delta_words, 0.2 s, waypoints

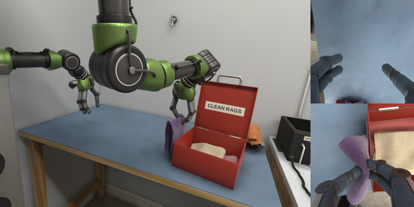R 122 242 711, 3 100 7, 85 2 -52, 4, tips 0 -8 145, 12 12 146, -12 14 146. L -278 260 845, 23 97 1, 28 -7 96, 70, tips 0 44 145, 12 -43 147, -12 -42 146. Base. Camera 397, 2 25 97, 100 -7 0

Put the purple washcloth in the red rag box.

R right 42 down 6 near 26 tipaway 1 close 4t500525485i500481491m500480491 L right 0 open 1t500500500i500500500m500500500 B500500500
